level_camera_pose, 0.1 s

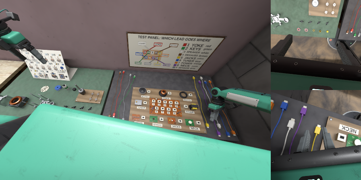R 580 680 176, 2 73 -68, -92 -25 -29, 30. L -504 294 364, 0 100 0, 98 0 -20, 110. Base. Camera 761, 0 85 53, 100 0 0
R645670294502573432408475471030 L374573341500600500598500480110 B500500500

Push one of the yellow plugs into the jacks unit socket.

R644671295498567426401486491030
